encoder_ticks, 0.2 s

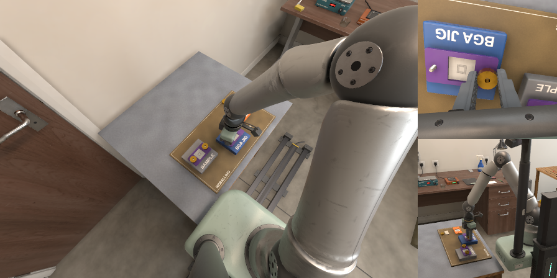R joints -35 31 22 125 -24 28 -29, 284 328 65, 0 0 -100, -97 -24 0, 25. Torso joints 491. Base. Camera -19 189 722, 35 28 -90, 63 -78 0
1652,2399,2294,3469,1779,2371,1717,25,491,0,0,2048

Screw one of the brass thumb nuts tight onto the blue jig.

1585,2392,2214,3467,1864,2356,1954,0,491,0,0,2048
